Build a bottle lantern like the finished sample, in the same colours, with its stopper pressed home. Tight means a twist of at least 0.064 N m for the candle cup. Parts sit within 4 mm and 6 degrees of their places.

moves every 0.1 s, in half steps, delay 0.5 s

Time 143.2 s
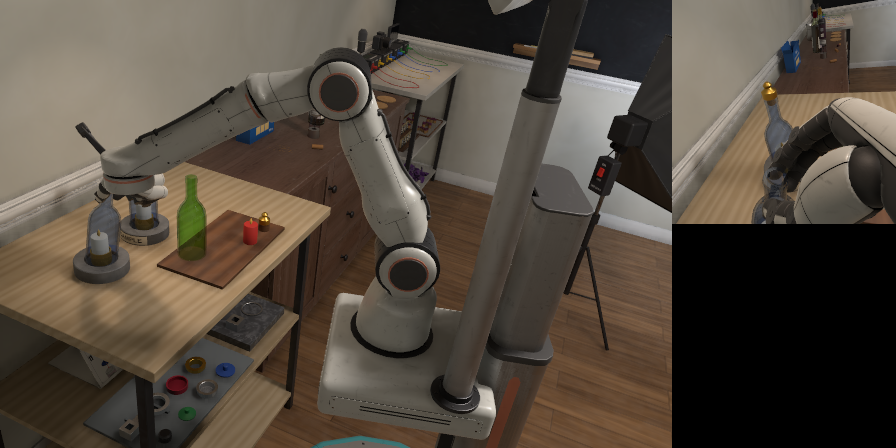C530 R391663543439572533546498589019t522545676i534586678m509584678r486561579l469560572e509571486

R483504511
hold
hold
hold
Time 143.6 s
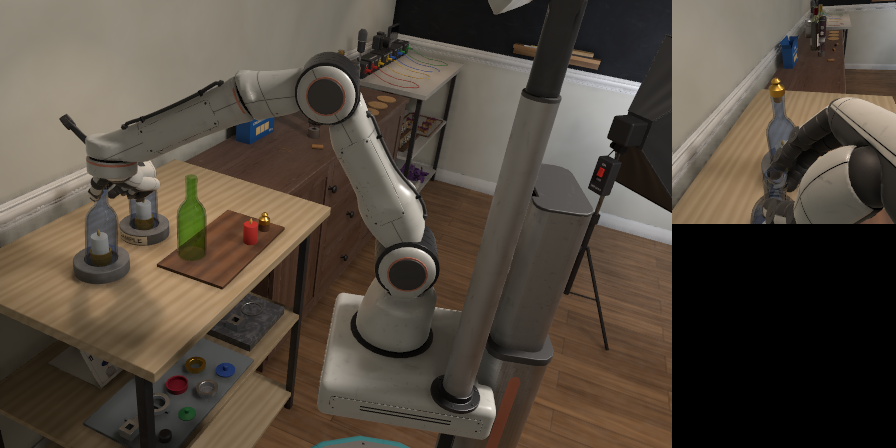C530 R387663545446579530546498589019t522545676i534586678m509584678r486561579l469560572e504574488

R502502502500500500500t502516495i498491497m499493497
Rt501506499i499497499m500497499
Rt500499500i500501500m500501500
Rt500499500i500501500m500502500
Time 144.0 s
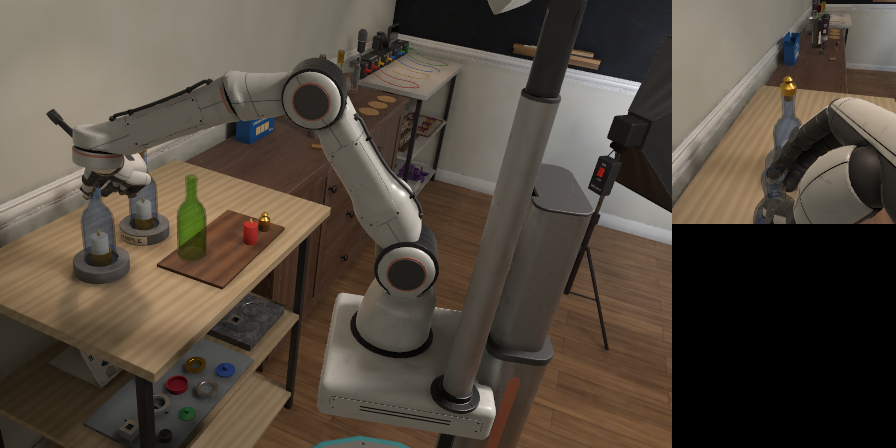C530 R382664547449581528546499589019t523544676i534586678m509584678r486561579l469560572e499577489

Rt500499500i500502500m500503500
Rt500498500i500503500m500503500
Rt500495500i500507500m500507500r500499502l500499502
Rt499488500i500511500m500513500
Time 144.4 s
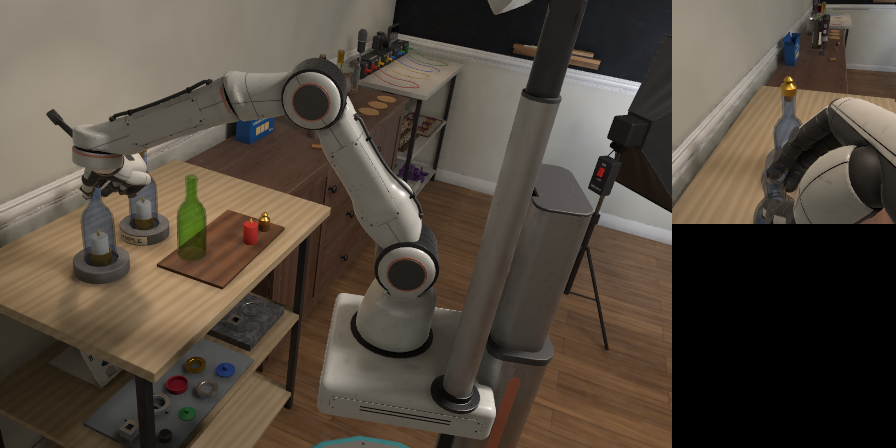C530 R382664547449581528546498589020t523544676i534586678m509583678r486561579l469560572e499577489

Rt499488500i500510500m500513500r500497509l501497507
Rt499494500r500498506l501498504
Rt499500500l501498507
Rr500498505l501499506
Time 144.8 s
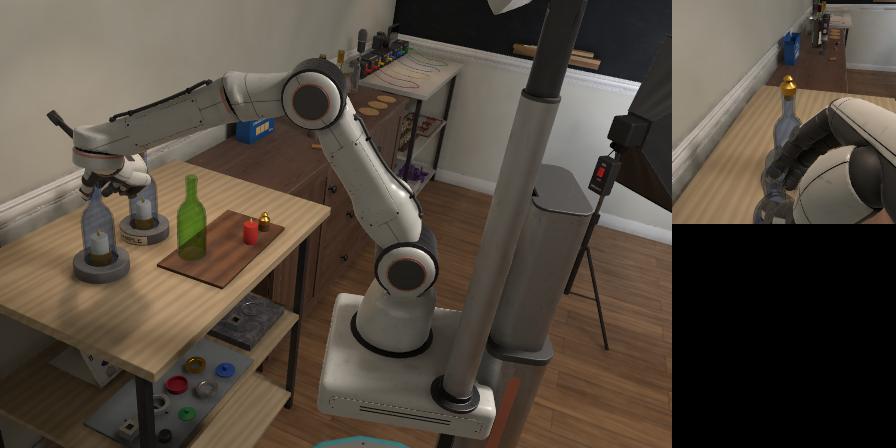C530 R382664547449581528546499589025t523541677i534589678m509586678r486561579l469560572e499577489

R508490497l501499506
R517474491t500501500l500500503
R527458486r500500502l500500501
R534448483r500501502
